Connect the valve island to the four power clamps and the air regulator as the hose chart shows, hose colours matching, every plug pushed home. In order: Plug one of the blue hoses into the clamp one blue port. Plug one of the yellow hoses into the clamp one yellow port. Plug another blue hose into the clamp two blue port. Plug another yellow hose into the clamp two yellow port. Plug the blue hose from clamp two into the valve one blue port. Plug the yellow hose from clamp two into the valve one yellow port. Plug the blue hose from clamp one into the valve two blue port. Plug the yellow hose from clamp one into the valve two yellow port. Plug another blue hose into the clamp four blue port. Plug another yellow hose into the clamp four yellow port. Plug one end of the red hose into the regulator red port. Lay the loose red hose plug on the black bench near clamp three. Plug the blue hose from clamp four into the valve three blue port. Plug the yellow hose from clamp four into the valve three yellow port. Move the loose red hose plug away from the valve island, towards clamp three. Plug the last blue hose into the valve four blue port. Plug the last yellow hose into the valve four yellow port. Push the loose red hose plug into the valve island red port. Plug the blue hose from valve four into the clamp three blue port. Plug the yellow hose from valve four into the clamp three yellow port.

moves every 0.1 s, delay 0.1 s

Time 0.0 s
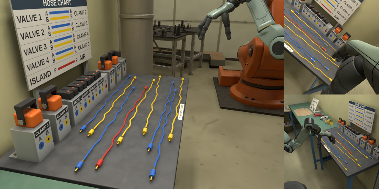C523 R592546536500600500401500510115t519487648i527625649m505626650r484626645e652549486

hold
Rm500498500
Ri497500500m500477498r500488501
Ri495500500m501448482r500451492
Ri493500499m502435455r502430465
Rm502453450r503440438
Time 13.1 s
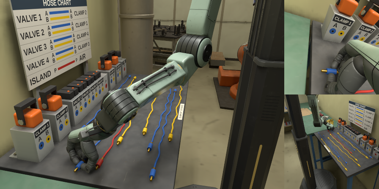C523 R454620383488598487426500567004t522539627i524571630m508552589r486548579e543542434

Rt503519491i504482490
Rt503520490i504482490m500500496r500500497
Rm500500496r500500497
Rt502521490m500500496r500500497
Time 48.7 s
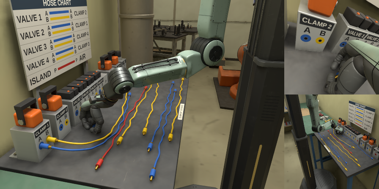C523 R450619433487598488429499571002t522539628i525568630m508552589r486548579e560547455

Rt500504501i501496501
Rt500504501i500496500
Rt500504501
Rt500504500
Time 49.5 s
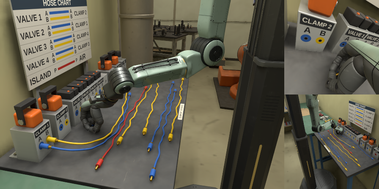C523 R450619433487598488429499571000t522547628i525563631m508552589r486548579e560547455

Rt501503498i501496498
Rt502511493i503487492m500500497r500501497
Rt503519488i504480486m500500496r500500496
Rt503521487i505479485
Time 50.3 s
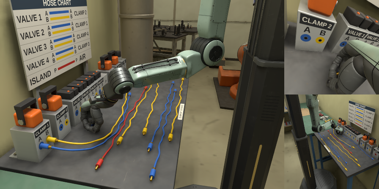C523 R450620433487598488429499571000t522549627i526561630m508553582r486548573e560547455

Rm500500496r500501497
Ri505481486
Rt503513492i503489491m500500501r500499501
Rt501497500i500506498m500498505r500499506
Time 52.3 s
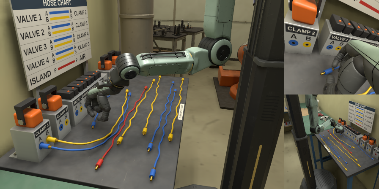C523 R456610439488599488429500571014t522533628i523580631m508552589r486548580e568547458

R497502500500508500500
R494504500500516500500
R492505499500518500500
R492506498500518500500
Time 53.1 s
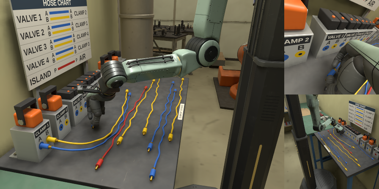C523 R451613439483598494467500594014t522533628i523580631m508552589r486548580e551546450

R495507499500515499500
R495508500500513500500
R497509500500507500500
R499510500500501499500
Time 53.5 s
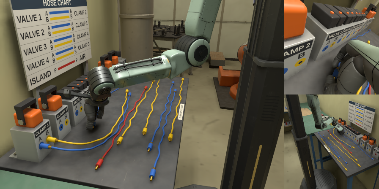C523 R448617439482598498488500599014t522533628i523580631m508552589r486548580e542544446

R502507501500493499500
R503502501500486500500
R505501502500483501500
R505500502500483501500
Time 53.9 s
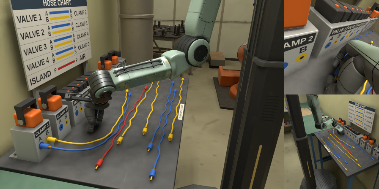C523 R449619439483599496475500597014t522533628i523580631m508552589r486548580e548545449

R504500503500483500500
R504501503500483500500
R504501503500483500500
R504501503500483501500
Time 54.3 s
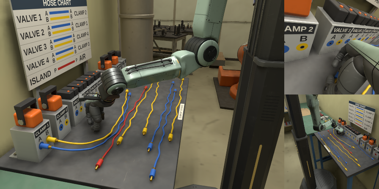C523 R451619440486599491447500585014t523533628i523580631m508552589r486548580e557547454

R504501503500483501500
R504501503499483500500
R503501504499483500500
R503502504500483500500t499499500i499501500
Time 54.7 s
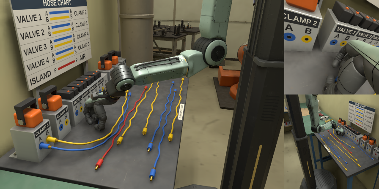C523 R453619441489599487427500568014t523533628i523580630m508552589r486548580e565547457

R503502504500484500500
R503502504500484500500
R503502504500483500500
R503502504500484500500t500500501
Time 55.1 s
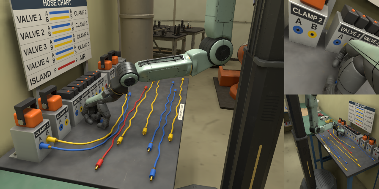C523 R454619442492599485411500546015t522533628i523580630m508552589r486548580e570547457

R502502503499491500500
hold
R500502500500500500500
Rt499501501i500499501
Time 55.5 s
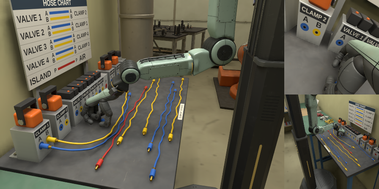C523 R455619443493599484408500539015t523533628i523580630m508552589r486548580e571546457

Rt499504500i500495500
hold
Rt500504500i501495500
Ri501495500
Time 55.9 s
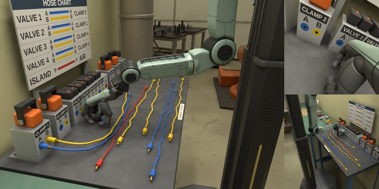C523 R455619443493599484408500539008t522537628i524575630m508552589r486548580e571546457

Ri501495500
Rt500502500i500495500
Rt500502500i500495500
Rt499502500i500495500
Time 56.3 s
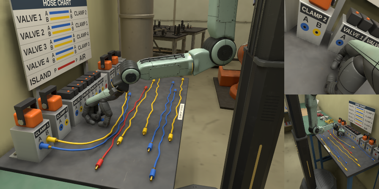C523 R455619443493599484408500539003t523539628i524570630m508552589r486548580e571546457

Rt500503500i501495500
Rt500503500i501495500
Rt500504501i501496501
Rt500504501
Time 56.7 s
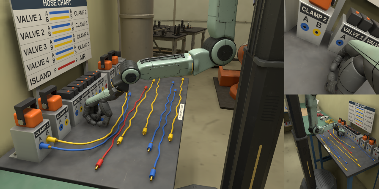C523 R455619443493598484408500539000t523543628i526563631m508552589r486548580e571546457

hold
Rt500504500
Rt499504500
hold
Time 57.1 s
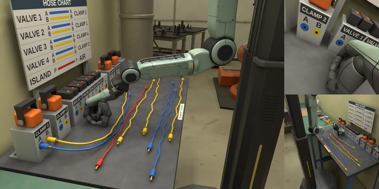C523 R455619443493598484408500539000t522547628i526563631m508552589r486548580e571546457

Rt500504500
Rt501507496i501492495m500500499r500500498
Rt503515491i503484489m500500496r500500496
Rt504521486i505478484
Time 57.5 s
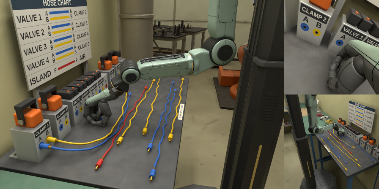C523 R455619443493598484408500539000t522549628i525562630m508552587r486549577e571546457

Rm500500496r500500496
Rm500500496r500500497
Rt504521487m500500496r500500497
Rm500500496r500501497
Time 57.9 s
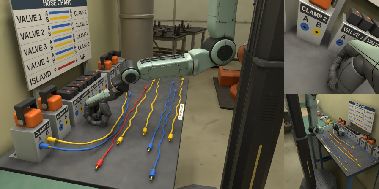C523 R455620443493599484408500539000t522549627i525561630m508553582r486549573e571547457

Rt504520487i505481486r500501497
Rt503512492i503489491m500500501r501500500
Rt501497500i500506498m500500506r500499505
Rt500485502i498518501r500499507
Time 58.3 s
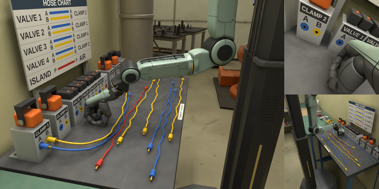C523 R455620443493599484408500539000t523549626i525564629m508552584r487548574e571547457

Rt500482504i498518502m500501505r500500507
Rt500483504i498513502m500500503r500500504
Rt500488502i499507501m500500503
hold
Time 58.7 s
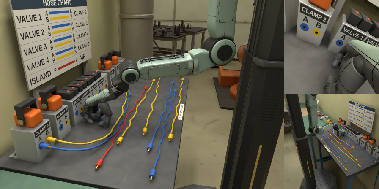C523 R454619443493598484408500539014t523533629i523580630m508553588r487548580e571546457

R501501500t499494500i499502500
R502493501t499501499i500498499
R502484504t500509497i501491497m500500497r500500497
R504480510t502518495i503484494m500500496r500500496
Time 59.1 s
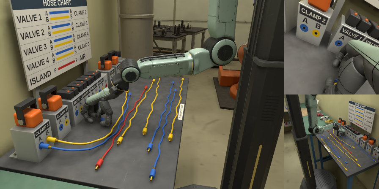C523 R455616444493599484408500539015t522532628i523578629m508553589r487548579e573546457

R507483516t502520493i503483492
R507487515t500495503i499507503m500500502r500500503
R504491511
R502496506t498486505r500500503
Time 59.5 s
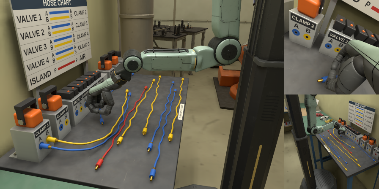C523 R458609450493598484408500539011t523535628i524578630m508553588r487548580e577546457

Rm500500502
hold
hold
R502509499500494500500
R503517497500488500500
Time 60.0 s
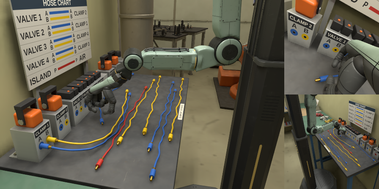C523 R458611450494599484406500535015t522532629i523580630m508552590r487548580e577546457

R502519498500490500500
R501516499500494500500
R501513499
R501511499
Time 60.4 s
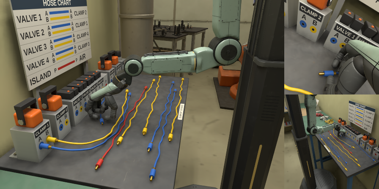C523 R459618449496599484403500525015t522532629i523580630m508552590r487548580e576546456

R501507500
R501503500
R501503500500500500500t500503501i500497501
Rt500504501i500496501
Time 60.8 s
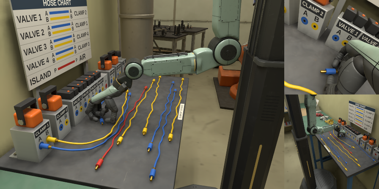C523 R459619449495599483403500525014t522533628i523579630m508552590r487548580e576546456

Ri500495500
Rt500503500i500495500
Ri501495500
Rt500502500i501495500
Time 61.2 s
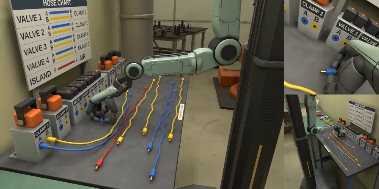C523 R459619449495599483403500525007t522537628i524573630m508552590r487548580e576546456

Rt500502500i501495500
Rt500502499i500497498m500500499
Rt501511495i501490494m500500497r500500497
Rt502519491i503483490m500499496r500500496
